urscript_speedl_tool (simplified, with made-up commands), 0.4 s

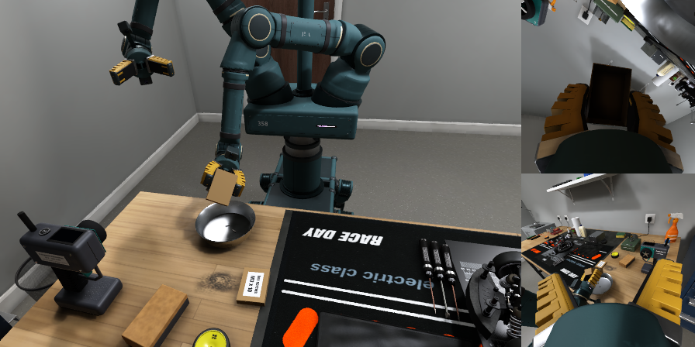R -297 180 723, 37 15 -91, -93 0 -38, 87. L -115 398 552, 3 -12 -99, 90 44 -3, 49. Camera 525, -4 56 83, 100 6 0

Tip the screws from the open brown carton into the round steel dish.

right: speedl(in_tool([0.000, 0.000, 0.000, 0.00, 0.00, 0.00]), a=5)
right: rq_move(1)
left: speedl(in_tool([0.003, -0.049, 0.000, -0.35, 0.22, -0.47]), a=5)
left: rq_move(122)
